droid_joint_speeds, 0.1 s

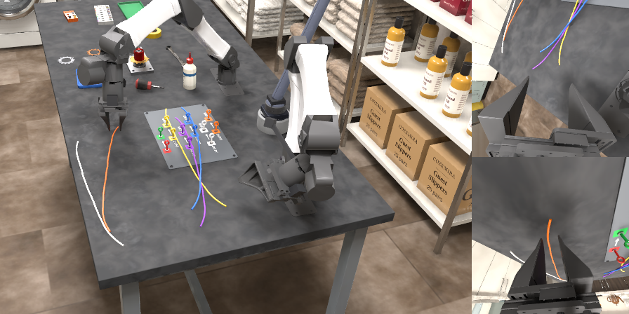R joints 30 43 67 57 77 -49, 470 -58 23, 7 30 -95, -99 16 -2, 28. L joints -77 -19 137 75 51 22, 199 367 113, 58 -31 -75, -81 -32 -49, 75. Camera 593 1332 940, -27 -76 -59, -95 30 6

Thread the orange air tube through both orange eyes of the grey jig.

[0.06, 0.08, -0.29, 0.32, -0.04, -0.30, 0.63, 0.00, 0.00, 0.00, 0.00, 0.00, 0.00, 0.00]
